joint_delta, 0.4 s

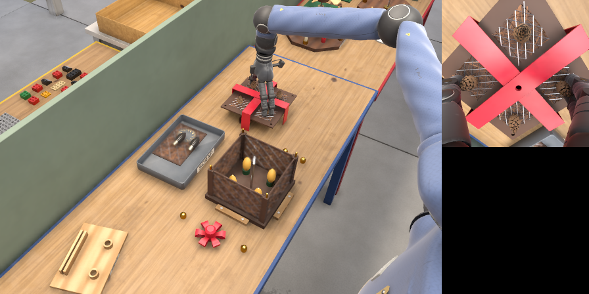R joints 111 52 -130 71 -72 19 -36, 845 -653 83, 0 0 -100, -79 61 0, 152, tips 0 -99 172, 15 98 173, -15 100 172. Torso joints 635. Base. Camera 172 504 1161, 41 -56 -72, -79 -61 2

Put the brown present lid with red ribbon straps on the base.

R507499500500490503497500t500522508i500481507m500478508 B500500500
